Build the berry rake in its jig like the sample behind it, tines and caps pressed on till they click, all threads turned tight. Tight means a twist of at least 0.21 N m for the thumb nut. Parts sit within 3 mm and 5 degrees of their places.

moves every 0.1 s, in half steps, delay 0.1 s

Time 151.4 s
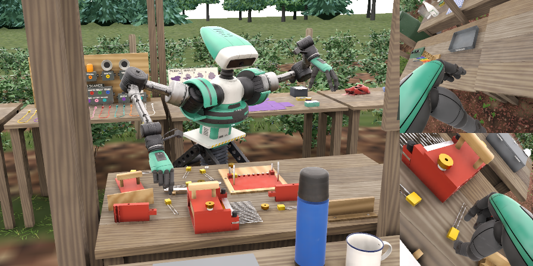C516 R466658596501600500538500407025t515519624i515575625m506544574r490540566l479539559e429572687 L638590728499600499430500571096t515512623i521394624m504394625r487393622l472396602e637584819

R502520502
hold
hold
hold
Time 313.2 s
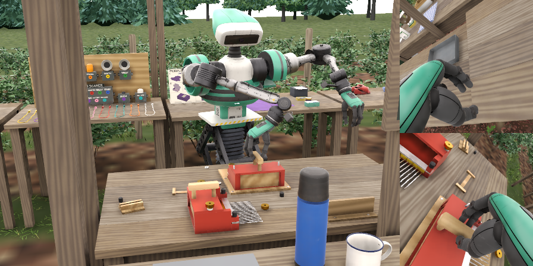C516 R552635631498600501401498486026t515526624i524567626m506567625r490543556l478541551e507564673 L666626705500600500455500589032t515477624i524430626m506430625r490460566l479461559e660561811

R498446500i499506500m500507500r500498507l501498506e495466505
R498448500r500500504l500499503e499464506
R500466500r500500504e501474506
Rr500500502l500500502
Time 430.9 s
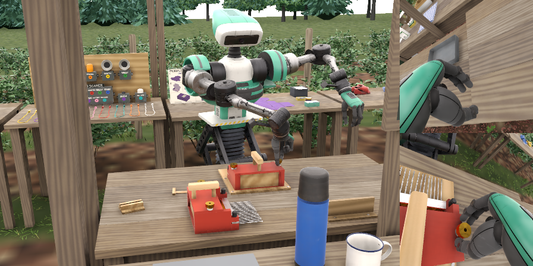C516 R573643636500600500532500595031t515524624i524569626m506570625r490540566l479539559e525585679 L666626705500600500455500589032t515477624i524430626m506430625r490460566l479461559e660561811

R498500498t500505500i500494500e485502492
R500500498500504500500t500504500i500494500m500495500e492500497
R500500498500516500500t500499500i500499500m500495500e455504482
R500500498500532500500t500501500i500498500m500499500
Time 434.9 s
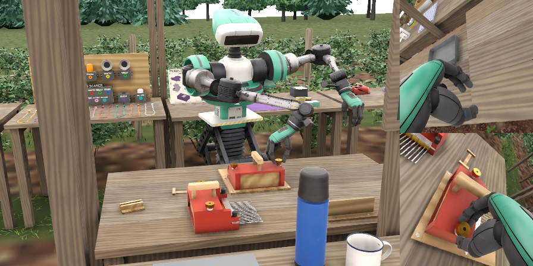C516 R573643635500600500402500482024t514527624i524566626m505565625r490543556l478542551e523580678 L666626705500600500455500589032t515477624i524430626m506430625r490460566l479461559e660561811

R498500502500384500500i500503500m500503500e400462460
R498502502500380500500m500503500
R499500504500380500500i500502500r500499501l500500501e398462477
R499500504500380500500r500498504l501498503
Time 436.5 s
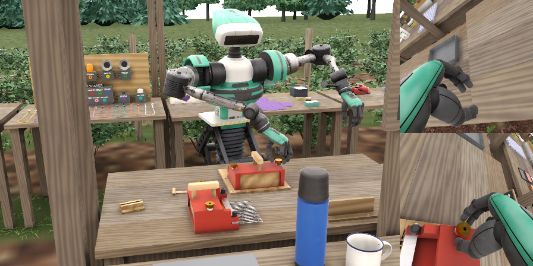C516 R573644635499600500599501489031t515524624i523570625m507569625r490540566l479540559e477577671 L666626705500600500455500589032t515477624i524430626m506430625r490460566l479461559e660561811

R500500498500398498500
R502500500500388498500
R502500500500388500500
R502500500500396500500
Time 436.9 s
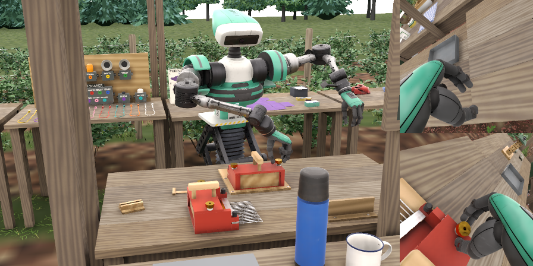C516 R573644635501600500583499556031t515524624i523570625m507569625r490540566l479539560e494585671 L666626705500600500455500589032t515477624i524430626m506430625r490460566l479461559e660561811

R502500502500416502500
R500500502498442502500
R500498500498460502500
R496500499498468502500
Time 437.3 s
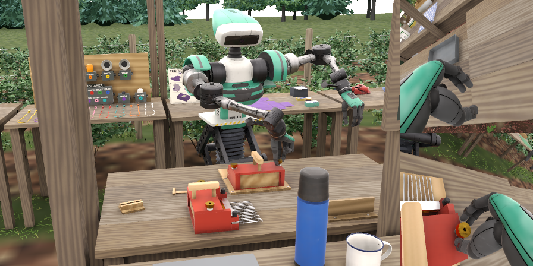C516 R573644635501600501545499589031t515524624i523570625m507569625r490540566l479539560e516585675 L666626705500600500455500589032t515477624i524430626m506430625r490460566l479461559e660561811

R498500502498476502500e588494541
hold
hold
R498498498
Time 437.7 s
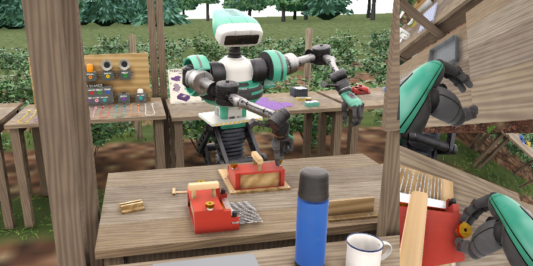C516 R573644636500600500532500595031t515524624i523570625m507569625r490540566l479539560e527584680 L666626705500600500455500589032t515477624i524430626m506430625r490460566l479461559e660561811

R498498498500500500500
Rt500503500i500498500m500496500
Rt500504500i500492500m500495500
Rt500504500i500491500m500495500
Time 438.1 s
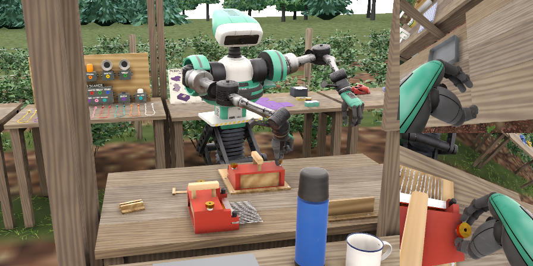C516 R573644635500600500532500595028t515525624i523569625m507567625r490540566l479539560e527584680 L666626705500600500455500589032t515477624i524430626m506430625r490460566l479461559e660561811

Rt500504500i500496500m500495500
Rt500501500i500501500m500499500
Rt500506498i500499499m500497498r500500499l500500499
Rt501511497i499495498m499495497r500500497l500500497
Rt500509498i500496499l501500497
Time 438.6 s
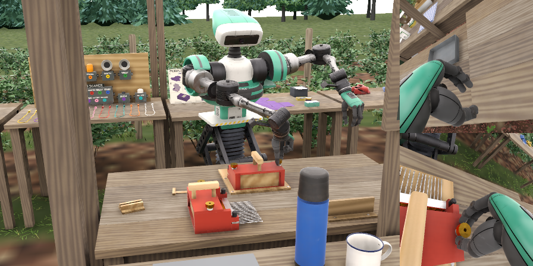C516 R573644635500600500532500595021t515528624i523563625m506564625r490540565l479539558e527584680 L666626705500600500455500589032t515477624i524430626m506430625r490460566l479461559e660561811

Rt500509498i500496499r500500497
Rt500508498l501500498
R500498500t500504499i499498499m500498499l500500499
R500498500500498500500t501500500i499500500m501500500r500500501l499500501e493498495
R500498502500496500500t500499500i500502500m500501500e496498497
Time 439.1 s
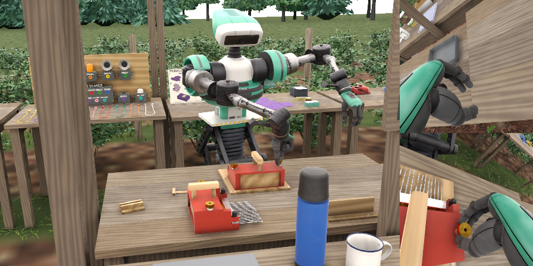C516 R573644635500600500532500595021t515528624i524563625m506565625r491540562l479539556e527584680 L666626705500600500455500589032t515477624i524430626m506430625r490460566l479461559e660561811

Rt500498500i500502500m500502500l500500501
R500496502500498500500t500498500i500503500m500502500
Rt500498500m500502500
hold
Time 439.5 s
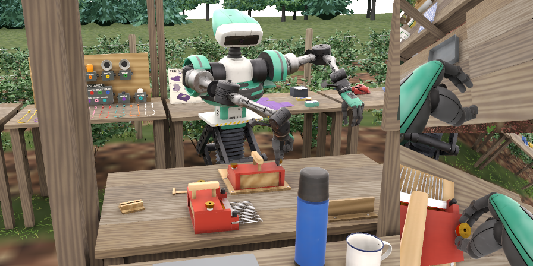C516 R573643636500600500530500595026t516525624i523566625m506567625r491540563l479539557e526584680 L666626705500600500455500589032t515477624i524430626m506430625r490460566l479461559e660561811

Rm500501500
Ri500502500m500502500r500500501l500500501
Rr500500502l500500502
Rm500499500r500500503l500500503
R500500500t500504500i500497500m500495500
R500502500e515504510
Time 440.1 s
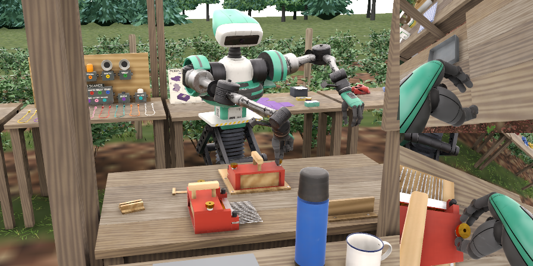C516 R573643636500600500530500595028t515525624i523568625m506567625r491540566l479539560e526584680 L666626705500600500455500589032t515477624i524430626m506430625r490460566l479461559e660561811

Rt500504500m500495500e520506514
Rt499499500i500497500m500495500
Ri500497500m500501500
Ri500497501m500501500
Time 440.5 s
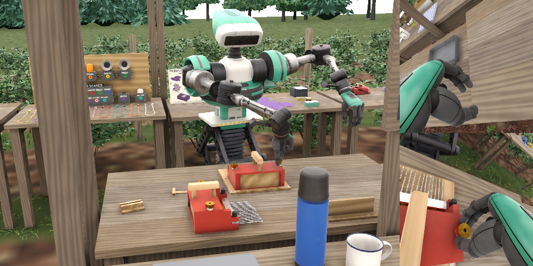C516 R573643636500600500530500595023t515526624i523564625m506564626r491540566l479539560e529585681 L666626705500600500455500589032t515477624i524430626m506430625r490460566l479461559e660561811

Rt500501500i500501500m500498499
Rt500507499i500499500m500495499r500500499l500500499
Rt501511498i500497499m500493498r500500497l501500497
Rt500506499i500498500m500496499r500500498l501500498
Rt500501500i500501500m500499500r500500501l500500501e478494487
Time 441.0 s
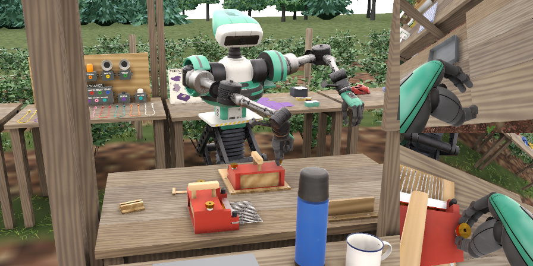C516 R573643636500600500530500595021t515527624i524562625m506563626r491540565l479539558e529585681 L666626705500600500455500589032t515477624i524430626m506430625r490460566l479461559e660561811

R498498500t500498500m500501500e465490478
R498500500t500497500i500502500m500502500e478494489
Rt500497500i500503500m500503500e502502502
Rt500496500i500504500m500503500
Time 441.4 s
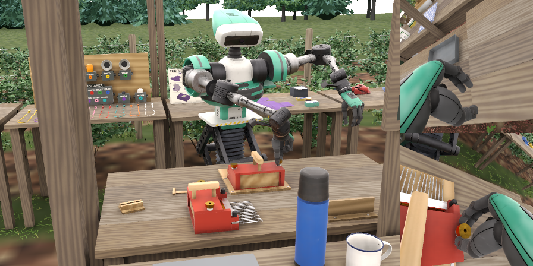C516 R573643636500600500530500595025t515525624i524564625m506565626r491540566l478539560e525584679 L666626705500600500455500589032t515477624i524430626m506430625r490460566l479461559e660561811

Rt500499500
Ri500503500m500503500
Rt500501500
Rt500502500i500499500m500499499
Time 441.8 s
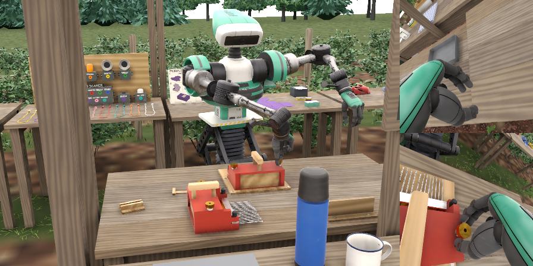C516 R573643636500600500530500595031t515523624i524569625m506569626r491540566l478539560e526584679 L666626705500600500455500589032t515477624i524430626m506430625r490460566l479461559e660561811

Rt500506500i500495500m500494499
hold
Rt500505500i500495500m500495500
Rt500501500i500499500m499500500
R502500498500510500500t500507498i500498499m500498499r499500499l501500499
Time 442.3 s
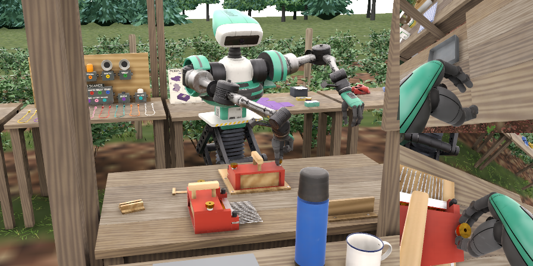C516 R573643636500600500530500595022t515527625i524563625m506564626r491540566l478539560e526584679 L666626705500600500455500589032t515477624i524430626m506430625r490460566l479461559e660561811

R502500498500524500500t500512497i499496499m500495498r500500497l501500497
R500500498500538500500t500511497
R498498500500556498500i499496499r500500497l501500497
R500500500500576498500t501510497i499495498m500494497r500500497l501500497
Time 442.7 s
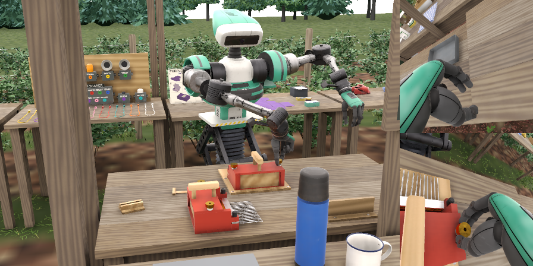C516 R573644635499600500547500588020t515529624i524563625m506565625r491540563l479539557e510581673 L666626705500600500455500589032t515477624i524430626m506430625r490460566l479461559e660561811

R500498500500592498500t501512497i499494498m499493497e366478479
R500498500500606498500r500500497l500500498
R498498500500602498500r500500497l500500498e391462500
R498498502500576498500l500500498
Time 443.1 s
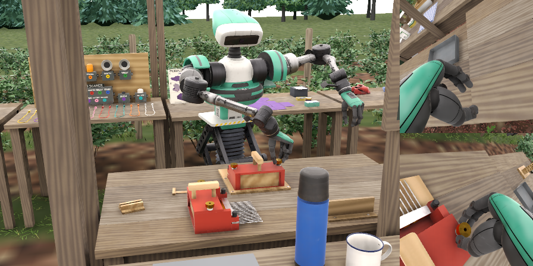C516 R573644636499600500591501542020t515529624i524563625m506564625r491540560l479539554e485576670 L666626705500600500455500589032t515477624i524430626m506430625r490460566l479461559e660561811

R500498500500548498500
R500498500500534498500r499501498l500501499
R500498500500530500500t502510497i499495499l500501499
R498498500500530500500t501508498i499497499m500495498
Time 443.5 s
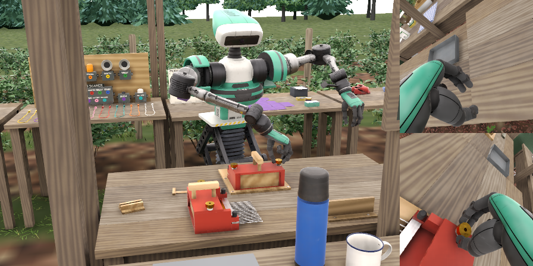C516 R573644636501600500600499509020t515529624i523563625m506565625r490540558l479540552e479572671 L666626705500600500455500589032t515477624i524430626m506430625r490460566l479461559e660561811

R498498500500530500500r500501499l500501499e494470503
R498498500500530500500
R500498500500534502500t502509498i500495499m500494498r500502499l500501499
R500500500500540502500t501508498i500496499l500501499
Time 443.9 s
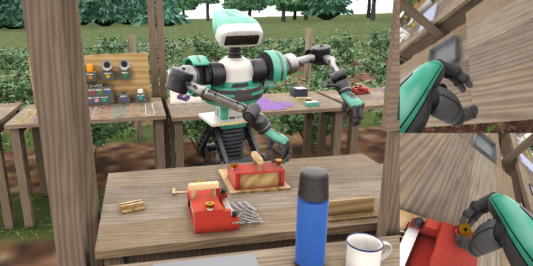C516 R573644636500600500599500488020t515529624i523564625m506565625r490541557l478541551e478566671 L666626705500600500455500589032t515477624i524430626m506430625r490460566l479461559e660561811

R500500500500546500500e528422513
R498500502500548500500r500501499
R498500500500550500500
R496500501500550502500e566420528
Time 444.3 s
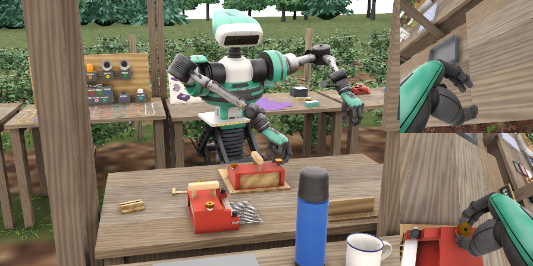C516 R573644636500600500591500458020t515529624i524563625m506565625r490543556l478542551e486550675 L666626705500600500455500589032t515477624i524430626m506430625r490460566l479461559e660561811

R496500501500548502500t502509498i499495499m500493498e543454519
R498500500500548500500t502508498e510494503
R498500500500550500500t502509497m500493497e491520491
R498500500500550498500t501511497i499494498m500492497e486532486
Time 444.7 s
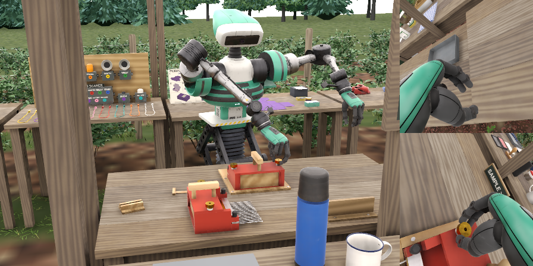C516 R573644636500600500573500432020t515529624i524563625m506565625r490543555l478542550e491545676 L666626705500600500455500589032t515477624i524430626m506430625r490460566l479461559e660561811

R500500500500562500500i499493498e492542483
R500500500500588500500e505564477
R500500500500610500500t500510497i499495498m500494497e536568479
R498498500500620498500t501511497m500493497
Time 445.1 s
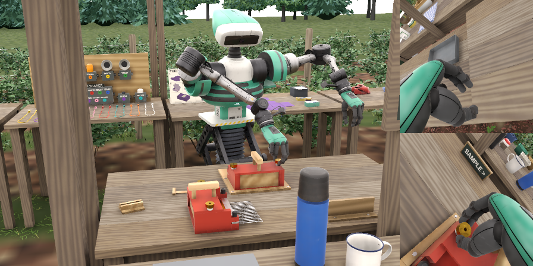C516 R573644636500600500532500405020t515529624i524563625m506565625r490543555l478542550e492556672 L666626705500600500455500589032t515477624i524430626m506430625r490460566l479461559e660561811

R500498500500622500500t501512497i499495498
R500498502500622500500
R500498502500620500500
R500498500500620500500
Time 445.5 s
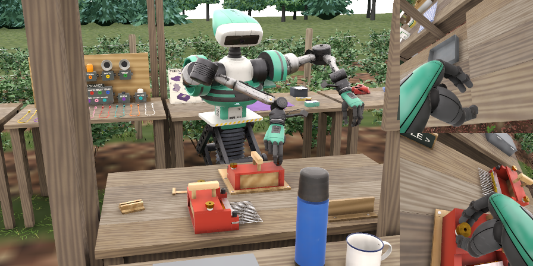C516 R573644636501600499451500413020t515529624i524563625m506564625r490543555l478542550e510564673 L666626705500600500455500589032t515477624i524430626m506430625r490460566l479461559e660561811

R500498500502620500500
R500496500502618500500
R502496500500608500500e580572540
R502496500500588500500
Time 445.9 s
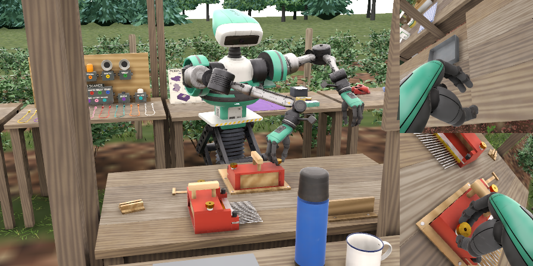C516 R573644636501600500403501476020t515530624i524563625m506565625r490543555l478542550e527577679 L666626705500600500455500589032t515477624i524430626m506430625r490460566l479461559e660561811

R498498500500564500500
R498496498500534500500
hold
hold
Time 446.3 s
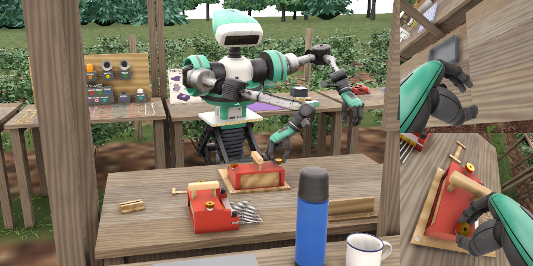C516 R573644636500600500401500514020t516529624i524563625m507565625r490543555l478542550e536582686 L666626705500600500455500589032t515477624i524430626m506430625r490460566l479461559e660561811

hold
R498498500498480500500t501507498i499496499m500495498
R498498500498458500500t500501500i500499500m500499500
R498496500500430500500t500499500i500501500m500501500e425482451
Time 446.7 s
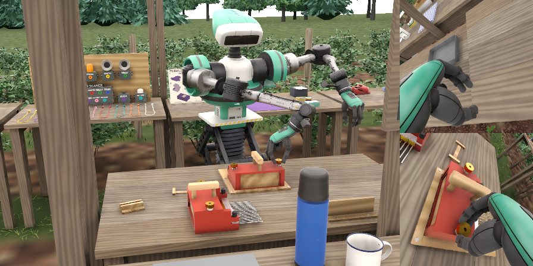C516 R573644636500600500400500506020t517529624i524563625m507565625r490543555l478542550e530581682 L666626705500600500455500589032t515477624i524430626m506430625r490460566l479461559e660561811

R498496498500410500500t499499500i500502500m500502500
R498498500500394500500t499499500i500502500m500503500
R498500502500386500500t499498500i500503500m500503500e407460464
R499500504500380500500
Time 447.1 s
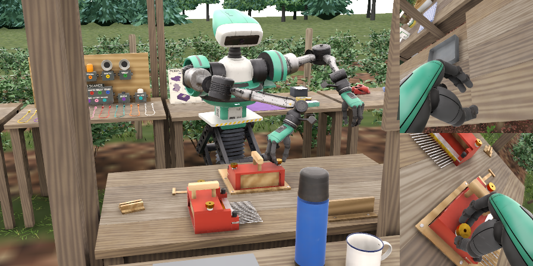C516 R573644635500600500416500446025t517526625i524565625m507567625r490543555l478542550e514575674 L666626705500600500455500589032t515477624i524430626m506430625r490460566l479461559e660561811

R498500502500380500500t499498499
R498500502500380500500
R498500500500380500500
R500500502500378500500i500501500r500499504l500499503e393490498
